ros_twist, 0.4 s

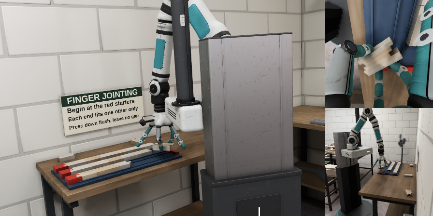R 308 211 70, 1 0 -100, 89 -46 1, 47, tips 0 -31 147, 105 -34 136, 18 26 146, -19 26 146, -101 -33 139. Base. Camera -995 413 439, 98 -16 -15, -17 -98 -7

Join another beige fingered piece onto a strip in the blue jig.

twist: {linear: {x: -0.058, y: 0.171, z: -0.006}, angular: {x: 0.00, y: -0.01, z: 1.40}}
gripper: {position: 0.033}
thumb: {thumb_x: 0.000, thumb_y: 0.000, thumb_z: 0.000}
index: {index_x: 0.000, index_y: 0.000, index_z: 0.000}
middle: {middle_x: 0.003, middle_y: 0.002, middle_z: 0.001}
ring: {ring_x: -0.003, ring_y: 0.000, ring_z: 0.000}
little: {little_x: 0.000, little_y: 0.000, little_z: 0.000}
cmd_vel: {linear: {x: 0.000, y: 0.000}, angular: {z: 0.000}}
